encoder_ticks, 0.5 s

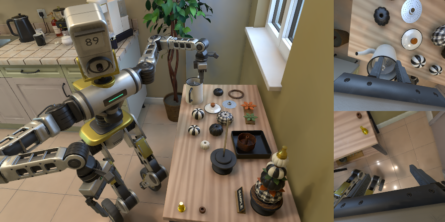R joints 111 72 -102 126 -87 77 -155, 395 -247 164, 26 15 -95, 49 -87 0, 108. L joints 81 131 -76 116 99 -94 30, 147 548 161, 0 0 -100, 70 -72 0, 35. Torso joints 319. Base. Camera 840 -356 831, -59 52 -62, 70 71 -8
3311,2864,882,3483,1054,2919,285,108,2966,3537,1189,3367,3172,980,2392,35,319,0,0,2048

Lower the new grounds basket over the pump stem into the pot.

3311,2863,882,3484,1053,2918,287,108,2937,3297,1115,3138,3113,1063,2395,38,320,0,0,2048
